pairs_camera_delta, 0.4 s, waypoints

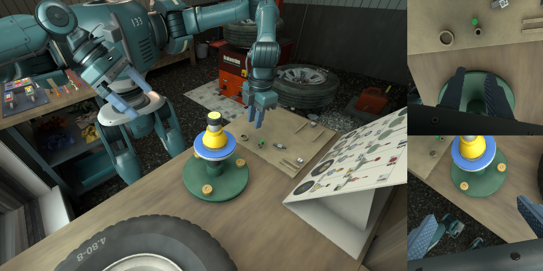R -159 -91 476, 59 62 52, -5 67 -74, 110. L 165 -46 615, 5 75 66, 36 60 -71, 28. Base. Camera 526, -6 -75 -66

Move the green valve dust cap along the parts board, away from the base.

R: position x=+0 y=+0 z=+0 | L: position x=+55 y=+36 z=+81 rotation rx=-1.2 ry=-15.7 rz=-13.7 | base forward=+0 left=+0 turn_left=+0.0
